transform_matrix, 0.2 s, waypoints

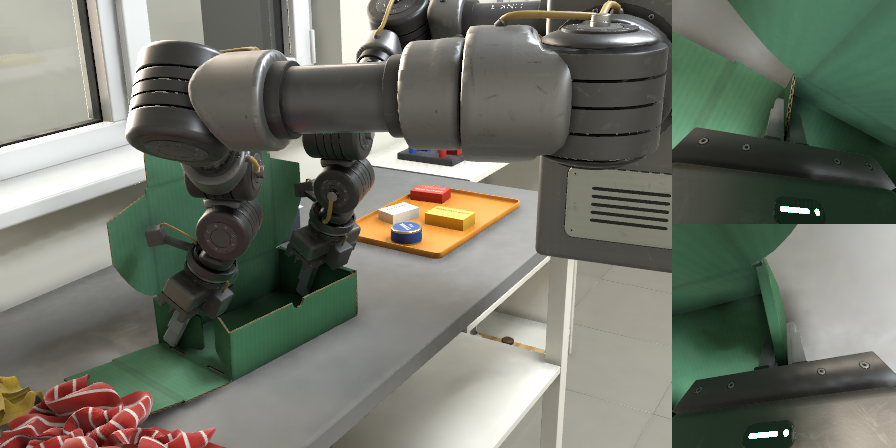R 548 -80 23, 41 -11 -91, -27 -96 0, 9. L 644 137 23, 51 3 -86, 0 -100 -3, 3. Base. Camera -42 932 547, 44 -83 -34, -89 -45 -4
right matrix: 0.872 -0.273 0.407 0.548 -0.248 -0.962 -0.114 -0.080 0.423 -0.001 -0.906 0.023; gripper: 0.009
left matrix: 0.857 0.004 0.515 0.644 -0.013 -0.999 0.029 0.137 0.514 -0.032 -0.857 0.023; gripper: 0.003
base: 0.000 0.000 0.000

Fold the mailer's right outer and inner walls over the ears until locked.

right matrix: 0.877 -0.170 0.449 0.572 -0.151 -0.985 -0.079 -0.108 0.456 0.001 -0.890 0.022; gripper: 0.000
left matrix: 0.848 -0.016 0.530 0.640 -0.026 -1.000 0.010 0.118 0.530 -0.022 -0.848 0.017; gripper: 0.000
